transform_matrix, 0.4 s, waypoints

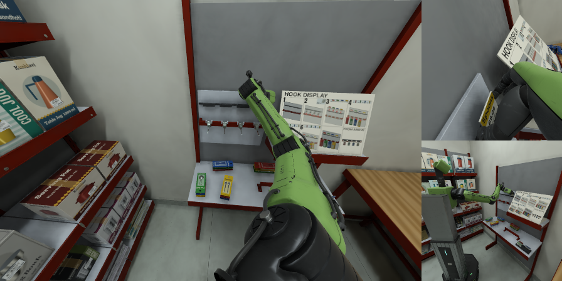R 435 -762 540, 51 -61 -61, -76 -65 1, 36, tips 15 12 124, 15 81 125, 6 45 65, -10 42 58. Base. Head -44 38. Camera 111 -61 832, 56 -55 -62, -70 -71 0
matrix: 0.404 -0.761 0.508 0.435 -0.460 -0.649 -0.607 -0.762 0.791 0.011 -0.612 0.540; gripper: 0.036; thumb: 0.015 0.012 0.124; index: 0.015 0.081 0.125; middle: 0.006 0.045 0.065; ring: -0.010 0.042 0.058
base: 0.000 0.000 0.000
head: -0.775 0.664

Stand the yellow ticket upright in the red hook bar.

matrix: 0.404 -0.761 0.508 0.435 -0.460 -0.649 -0.606 -0.761 0.791 0.011 -0.612 0.535; gripper: 0.020; thumb: 0.015 0.019 0.123; index: 0.015 0.074 0.125
base: 0.000 0.000 -0.001
head: -0.774 0.665
